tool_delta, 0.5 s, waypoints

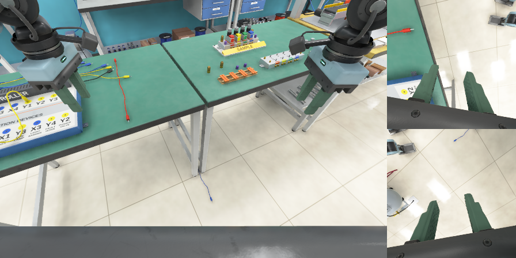R 284 279 310, 0 100 0, 0 0 100, 40. L -282 272 312, 0 100 1, 0 1 -100, 40. Base. Head 0 51. Camera 1364, 0 78 63, 100 0 0

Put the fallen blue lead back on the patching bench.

R507448691500501450505 L500500500 B500500500
